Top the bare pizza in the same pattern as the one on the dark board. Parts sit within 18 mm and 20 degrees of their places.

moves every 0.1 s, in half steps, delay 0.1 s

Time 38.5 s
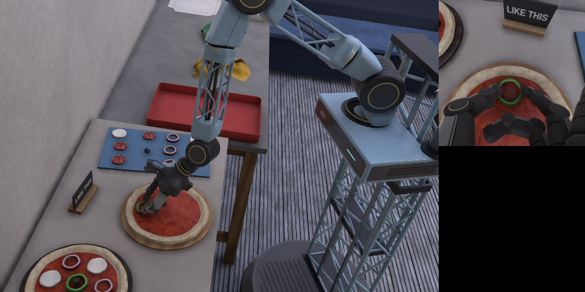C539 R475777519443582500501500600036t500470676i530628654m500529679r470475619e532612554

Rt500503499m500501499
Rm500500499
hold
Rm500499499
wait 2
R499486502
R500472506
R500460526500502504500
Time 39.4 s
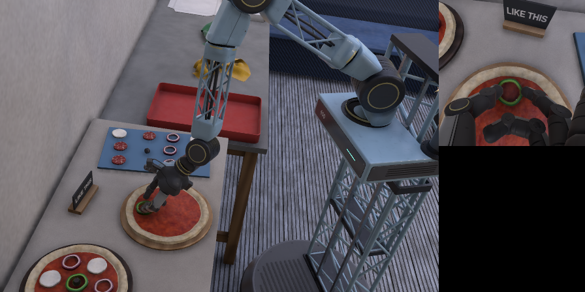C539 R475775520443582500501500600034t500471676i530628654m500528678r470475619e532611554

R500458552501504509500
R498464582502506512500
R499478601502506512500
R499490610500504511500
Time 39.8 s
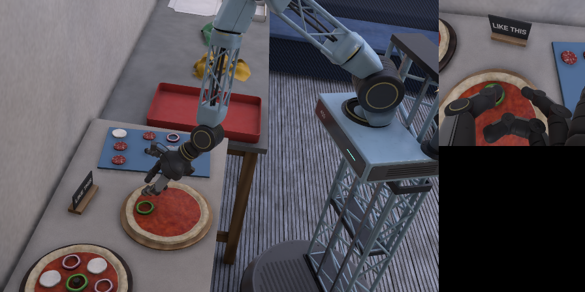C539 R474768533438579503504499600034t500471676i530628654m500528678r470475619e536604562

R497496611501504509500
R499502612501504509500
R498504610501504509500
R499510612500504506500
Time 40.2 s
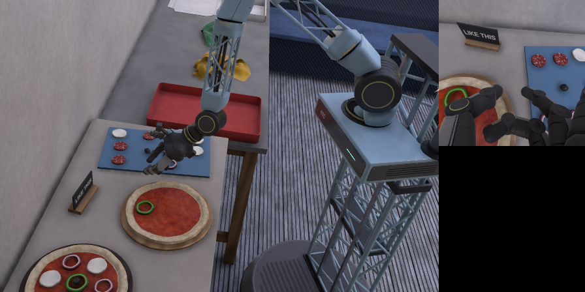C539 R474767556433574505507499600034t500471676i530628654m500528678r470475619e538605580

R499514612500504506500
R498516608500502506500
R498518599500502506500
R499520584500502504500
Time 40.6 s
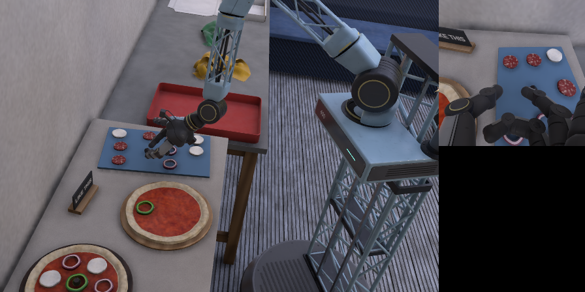C539 R473770579430571506509500600034t500471676i530628654m500528678r470475619e541609599

R500520563501502503500
R498518540
R500516522
R501510509
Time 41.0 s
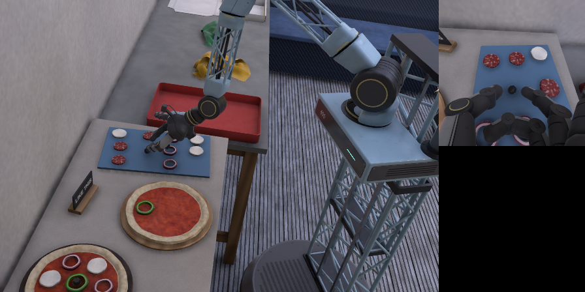C539 R472774591429570507510500600034t500471676i530628654m500528678r470475619e544614610

hold
hold
hold
R500500500499500502500
R500500500499498502500
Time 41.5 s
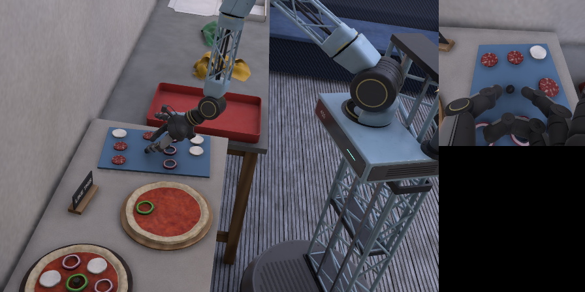C539 R472775592429570507510500600034t500471676i530628654m500528678r470475619e543615611

R499498502500494500500
R498498504500488500500
R498498504499482502500
R498500506498474504500
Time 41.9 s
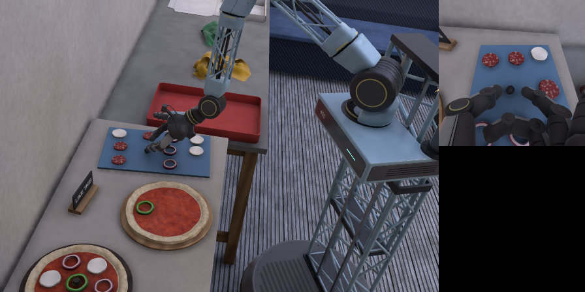C539 R472774592429570504505500600034t500471676i530628654m500528678r470475619e545615613

R496498509498468504500
R498500510497464503500
R496500509497464503500
R496500509498462504500
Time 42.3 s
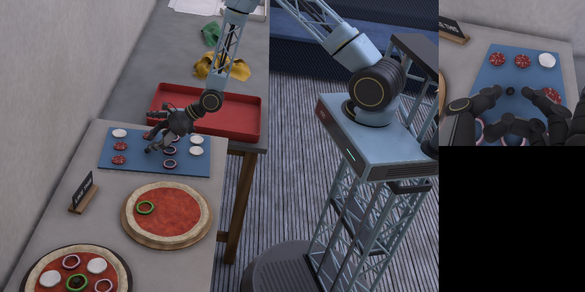C539 R471774593428568488484501599034t500471676i530628654m500528678r470475619e551618626

R494498508498462506500e562540591
R496500509496464505500e570550597
R499500508497468503500e575562596
R497500507497470503500e584576600
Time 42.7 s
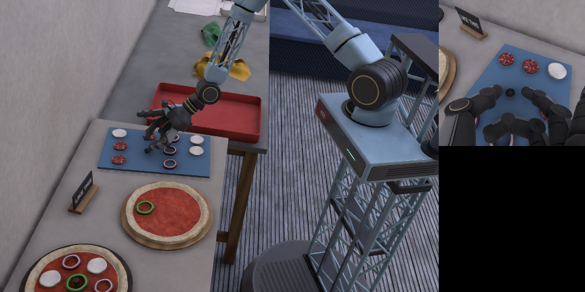C539 R471775594433566467457501590034t500471676i530628654m500528678r470475619e566629648

R500502500496474500500e587590597
R499502502497482501500e591604592
R493498512500488504500e578590572
R489498517501490507500e520528519
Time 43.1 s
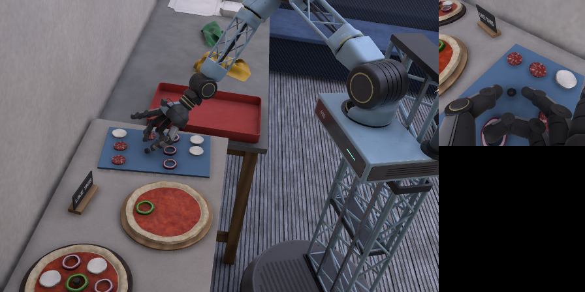C539 R471775594439566456443502582034t500471676i530628654m500528678r470475619e578642662

R494500508500488504500e468470473
R498500499499482502500e430434438
R498500499498474499500e419434425
R498500506497472501500
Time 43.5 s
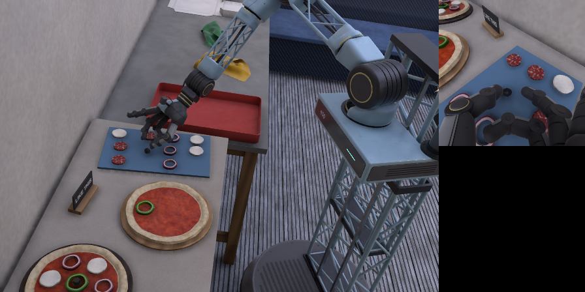C539 R469775596442564449434500575034t500471676i530628654m500528678r470475619e571636655

R498502506499476502500
R498500504500482500500
R499500502500488500500
R498502499500494500500
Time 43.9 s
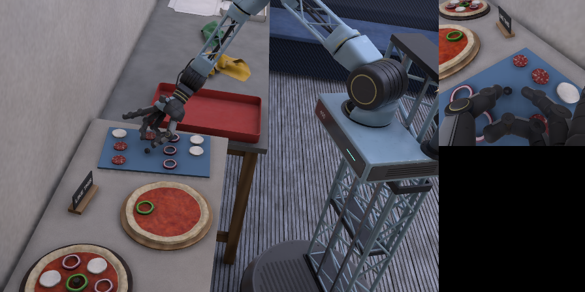C539 R469775597450563440423500564034t500471676i530628654m500528678r470475619e565633649

hold
hold
R496506494
R494512489
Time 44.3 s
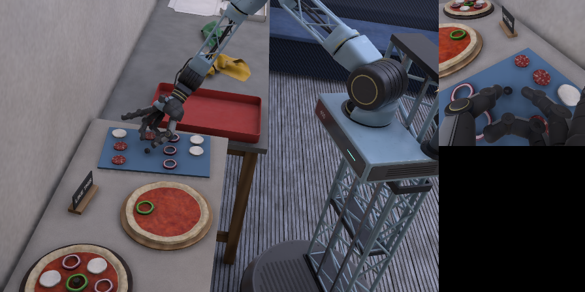C539 R469775597452563439422500562034t500471676i530628654m500528678r470475619e563633647

R492520484
R494524484
R496526490
R497522497
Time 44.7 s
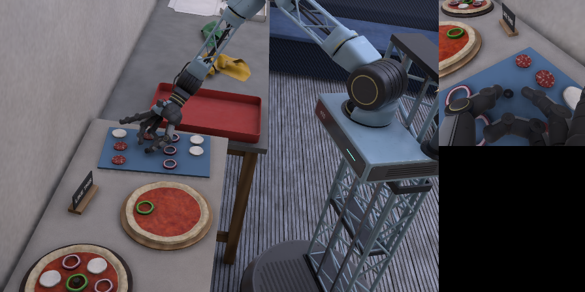C539 R468779594452563439422500562034t500471676i530628654m500528678r470475619e561637647

R500516500
R500510500
hold
R500502500
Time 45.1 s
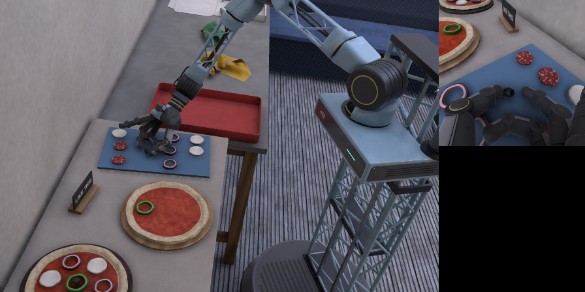C539 R467783594452563439422500562034t500471676i530628654m500528678r470475619e560640647

hold
Rt500501500
hold
R500502500
R500504500t500502501
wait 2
Rt500501500
hold
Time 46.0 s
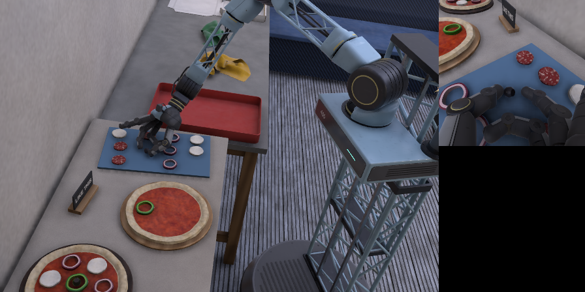C539 R468783594452563439422501562033t500472676i530628654m500528678r470475619e560640647

Rm500498501
Rm500496499
hold
Rm500496499
Rm500496499
Rm500496499
Rm500496499
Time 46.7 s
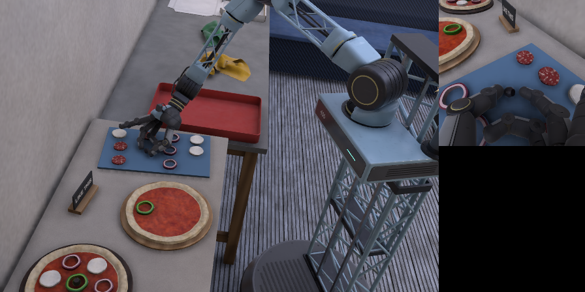C539 R468783594452563439422501562028t500472676i530628654m500523677r470475619e559640647

Rm500496499
Rm500496499
Rm500496499
Rm500496499
Rm500496499
Rm500496499
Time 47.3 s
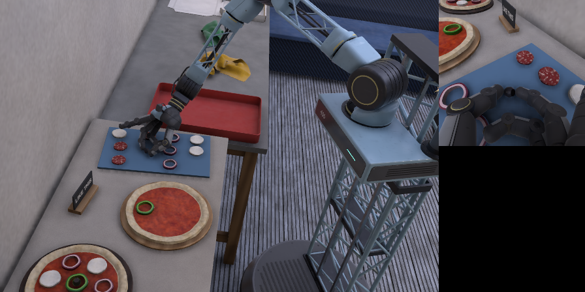C539 R468783594452563439422501562021t500472676i530628654m500516676r470475619e559640647

Rm500496499
hold
Rm500496499
hold
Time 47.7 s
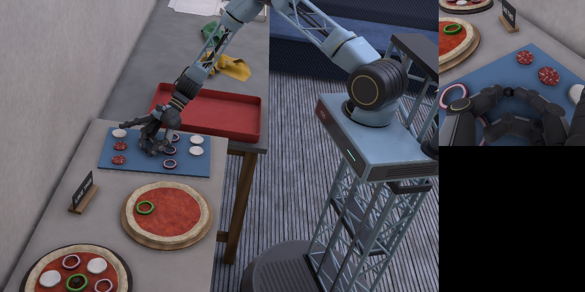C539 R468783594452563439422501562019t500472676i530628654m500514675r470475619e559640647

R498502499m500497499
Rt500501500m500498499e506504507
R499500497t500501500
R500496500
R500490500
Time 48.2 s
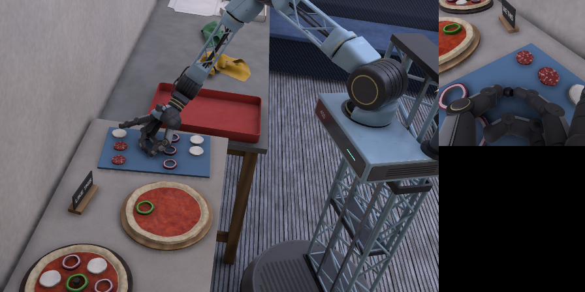C539 R467783593452563439422501562019t500471677i530628654m500513675r470475619e560641648

R501482498t500501500
R502474496
R500472494
R503474488
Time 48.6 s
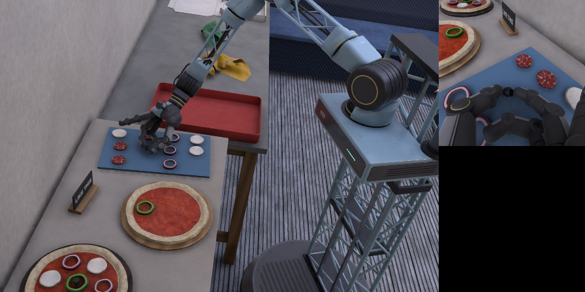C539 R467779593451563439422500562019t500471677i530628654m500513675r470475619e561637647

R504480486
R504490491e506494502
R503498497500498500500e503502503
hold
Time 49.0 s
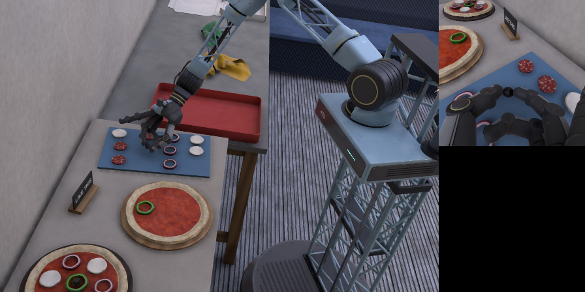C539 R468775591452563439422500562019t500471677i530628654m500513675r470475619e562634646

R500500500
R500498494500502500500
R505494483503504497500
R509488469507506494500
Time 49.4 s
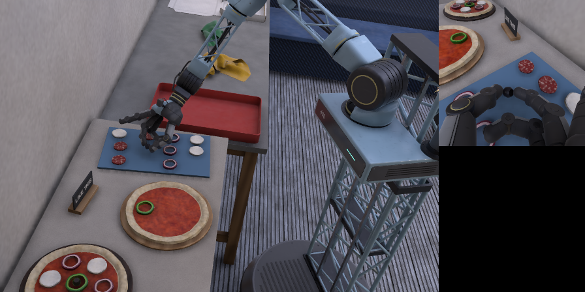C539 R468775590452563439422500563019t500471677i530628654m500513675r470475619e562634647

R511482448513510490500
R514480436517514485500e501458481
R518480432521516481500e502466484
R517482433522518479500
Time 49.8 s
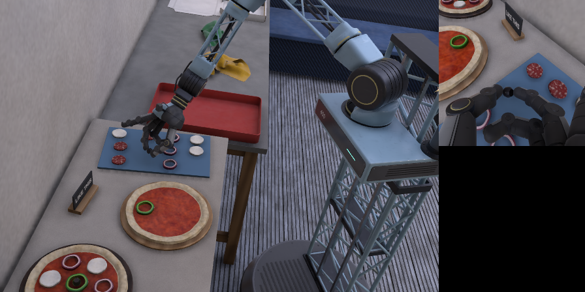C539 R471772580453572450427500569019t500471677i530628654m500513675r470475619e562627644

R518486436521518476500e504504506
R518486440520520474500
R513488438520518474500
R510492439520518474500e445462423
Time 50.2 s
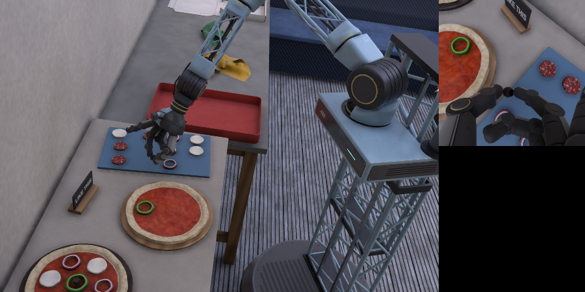C539 R475769567461586468438501578019t500471677i530628654m500513675r470475619e563626644

R511492444520520474500
R512492446518520473500
R511492444518518473500
R510494446516518472500e450500433
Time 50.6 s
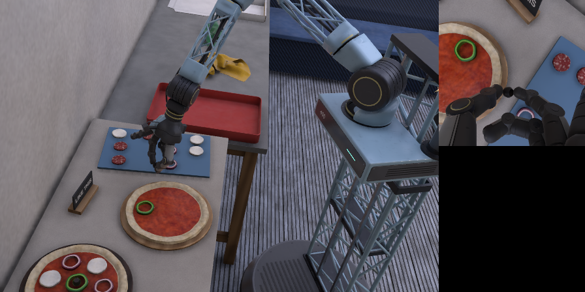C539 R478768556475596485450501587019t500471677i530628654m500513675r470475619e552619627

R507496447514520471500e451512441
R509498447514520471500e453520441
R509498443512518470500
R509500441511518470500
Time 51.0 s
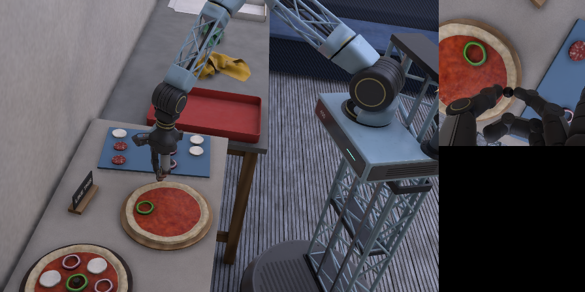C539 R481767545493600497463500593019t500471677i530628654m500513675r470475619e542621614

R509502441511520470500
R511506437509520469500e453544441
R513510434508518471500e453556446
R514518436507516473500
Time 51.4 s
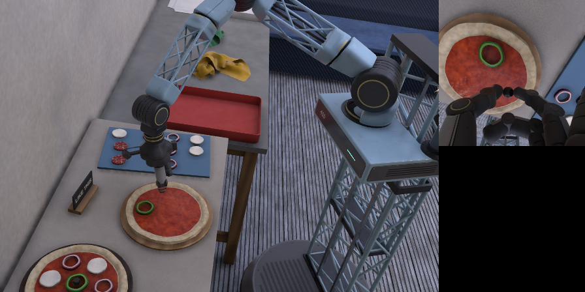C539 R484767532516599503477500597019t500471677i530628654m500513675r470475619e533628602

R512528440506514476500
R511536448503512482500
R508542466500506489500
R504540484500502496500e486540488
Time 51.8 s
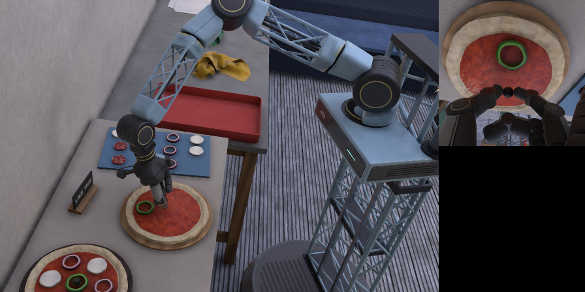C539 R487774520531595505486500599019t500471677i530628654m500513675r470475619e525639590

R502530494
R501518498
R500508500
hold
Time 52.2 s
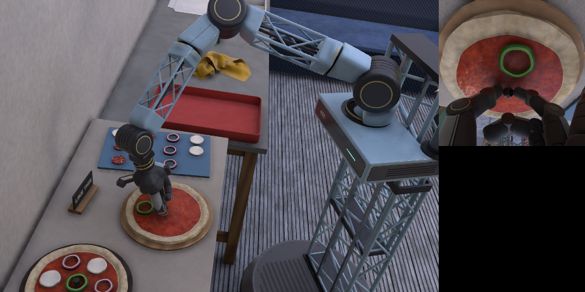C539 R487779519532595504486500599019t500471677i530628654m500513675r470475619e523645588

hold
Rt500498500m500502500
Rt500497500
hold
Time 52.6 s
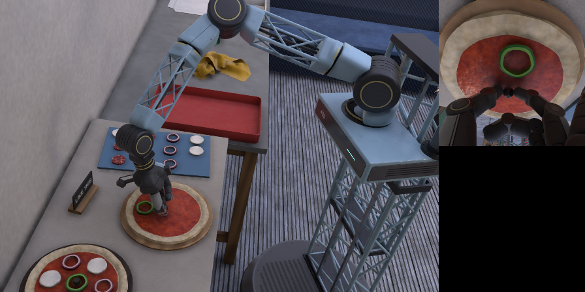C539 R487779519532595504486500599020t500471677i530628654m500514675r470475619e523645588

Rt500497500m500502500
Rt500497500
R500500500t500497500
Rm500502500
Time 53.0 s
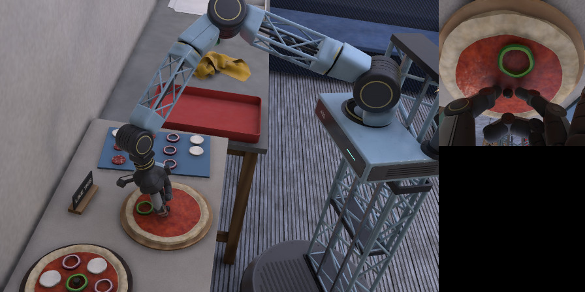C539 R487779519532595504486500599025t500468676i530628654m500516675r470475619e523645588

Rt500499501
Rt500500501
Rt500502501m500502500
Rt500503501
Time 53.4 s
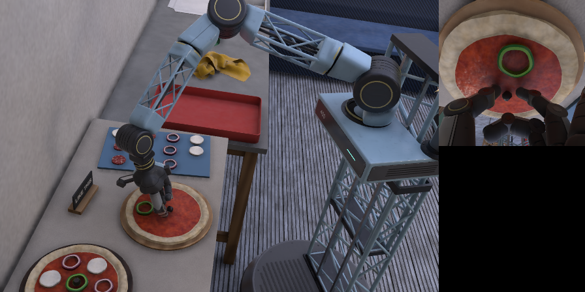C539 R487779519532595504486500599027t500468677i530628654m500517675r470475619e523645588

Rt500503500
Rt500503500m500502500
Rt500502499
Rt500500499
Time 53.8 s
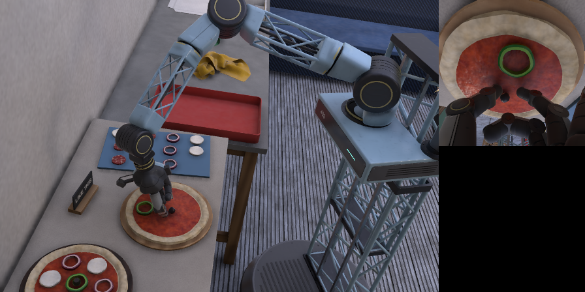C539 R487779519532595504486500599027t500470677i530628654m500520675r470475619e523645588

Rt500498499m500502500
Rt500498499
hold
Rt500498500m500502500
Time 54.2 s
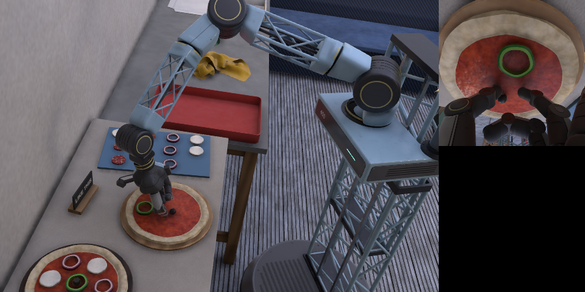C539 R487779519532595504486500599029t500469676i530628654m500521675r470475619e523645588

hold
Rt500499501
Rt500501501m500502500
Rt500502501
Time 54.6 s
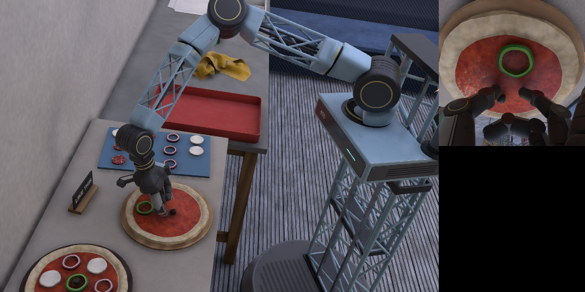C539 R487779519532595504486500599032t500468677i530628654m500523675r470475619e523645588

hold
Rm500502500
hold
hold
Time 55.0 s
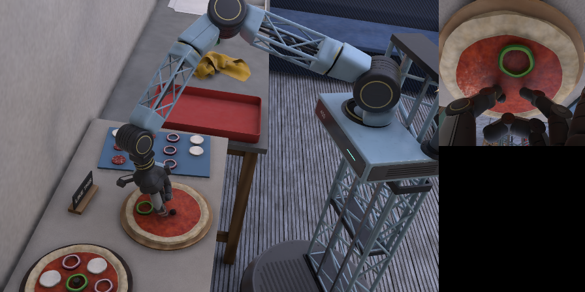C539 R487779519532595504486500599032t500470677i530628654m500525675r470475619e523645588

Rm500502500
Rt500499499
Rt500498499
Rm500502499
hold
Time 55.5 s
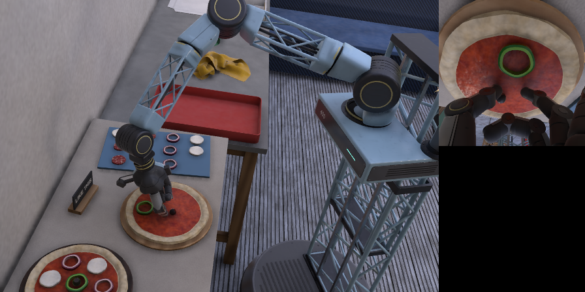C539 R487779519532595504486500599034t500469676i530628654m500527675r470475619e523645588

hold
Rt500499501m500503500
Rt500500501
Rt500502501m500503500
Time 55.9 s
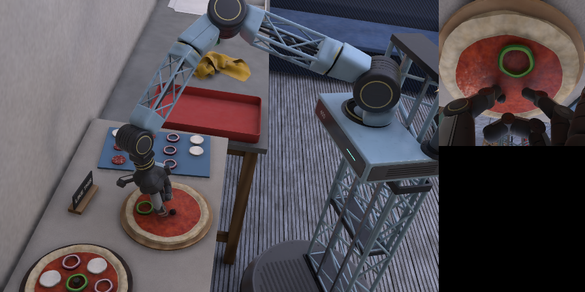C539 R487779519532595504486500599038t500468676i530628654m500529674r470475619e523645588

Rm500503500
Rm500502500
hold
hold
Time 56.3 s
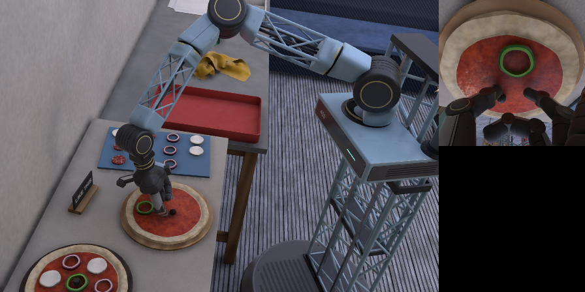C539 R487779519532595504486500599039t500470677i530628654m500532675r470475619e523645588

hold
Rt500499499
Rt500498499
R500496500
R500484500t500498500
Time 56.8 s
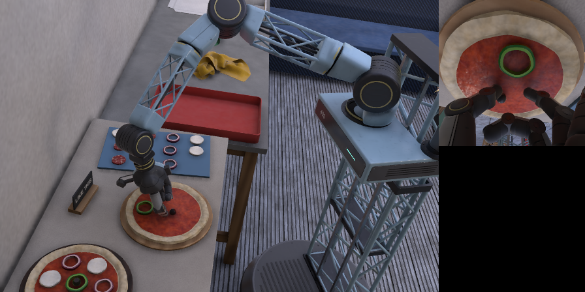C539 R487779519532595504486500599040t500469676i530628654m500532675r470475619e523645588

R503468499t500500501m500499501
R506452500t500502500m500498501e511470511
R509448499
R508460501
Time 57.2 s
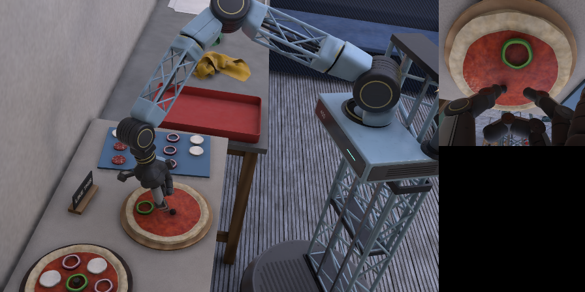C539 R488772519532595504486500599039t500469677i530628654m500531675r470475619e524640589

R509478499t500502500m500499501
R504490500
hold
Rm500500501
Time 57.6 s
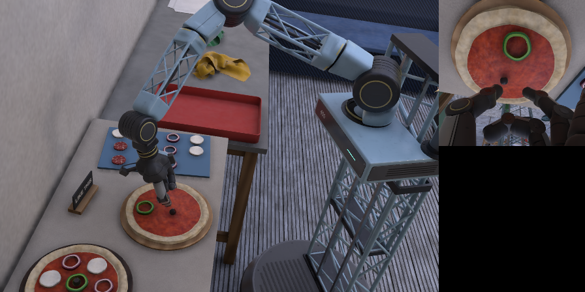C539 R489767519532595504486500599036t500471676i530628654m500530676r470475619e526636590

hold
Rm500501501
Rm500501501e501488487
Rm500501501e501472468
R501500498m500501501e503456451
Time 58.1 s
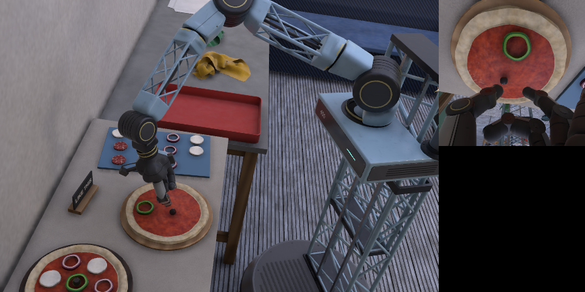C539 R489767519532595504486500599037t500471676i530628654m500531677r470475619e526635589

Re503454445
Re505456446
Re505460446
Re505464446
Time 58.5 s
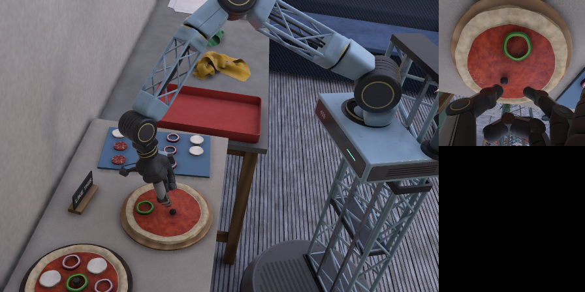C539 R489768519532595504486500599038t500471676i530628654m500532678r470475619e527624576

Re508466445
Re508470445
Re508474445
Re508476445
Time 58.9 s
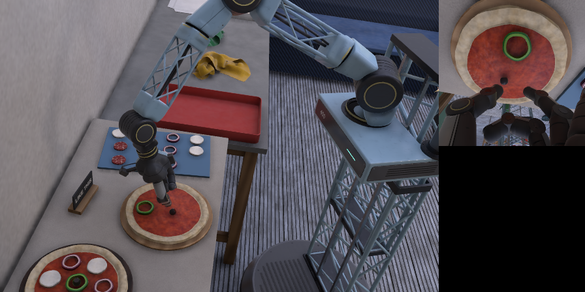C539 R489768519532595504486500599038t500471676i530628654m500532678r470475619e528619568

Re509478443
Re509480443
Re509484443
Re509486447
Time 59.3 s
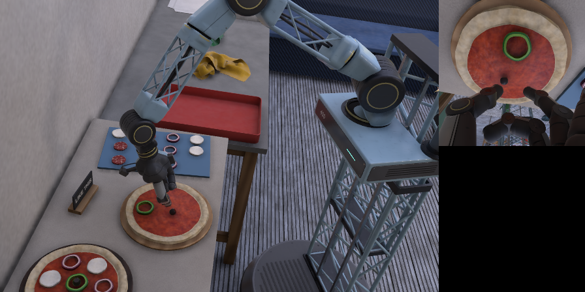C539 R489768519532595504486500599038t500471676i530628654m500532678r470475619e530614556

Re507492464
hold
hold
R500498500500496500500
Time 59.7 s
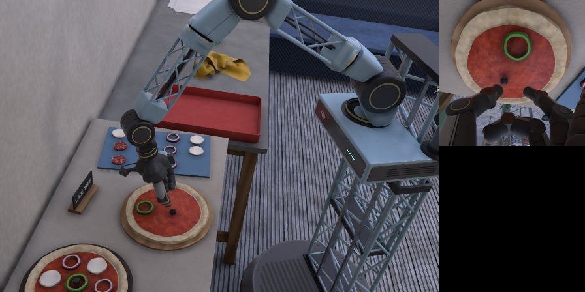C539 R489767519532595504486500599038t500471676i530628654m500532678r470475619e532612549

R503496499499492502500
R503494499498484506500
R504492500498478510500
R506492500498474516500
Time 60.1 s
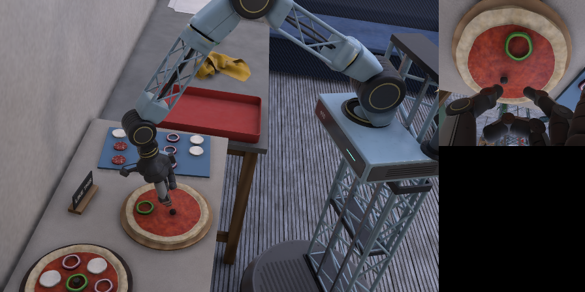C539 R489767519530595506480501598038t500471676i530628654m500532678r470475619e533611549

R510494502494474524500
R511494500491476527500
R512494503488478528500
R512496503486480529500
